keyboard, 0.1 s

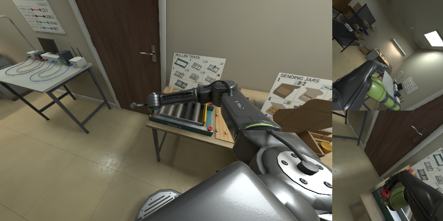R -90 548 483, 0 100 0, -19 0 98, 20, tips 17 30 124, 25 64 125, 5 66 125, -10 43 56, -22 42 51. L -463 3 96, -30 -3 95, 95 2 30, 96, tips 15 12 123, 21 -106 124, 4 -106 125, -13 -107 122, -28 -104 102. Base. Head -26 47. Camera 624, 0 73 68, 100 0 0

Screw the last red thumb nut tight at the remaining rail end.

R> e4 x14
